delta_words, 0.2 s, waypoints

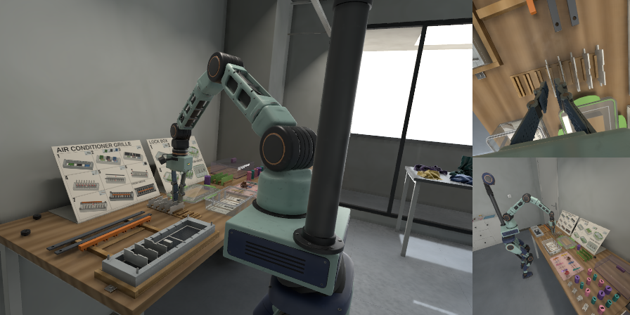R -219 379 1069, 0 100 0, -87 -1 49, 17. Base. Camera 1211, 1 17 98, 100 -8 0

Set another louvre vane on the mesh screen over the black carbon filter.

R down 17 B500500500
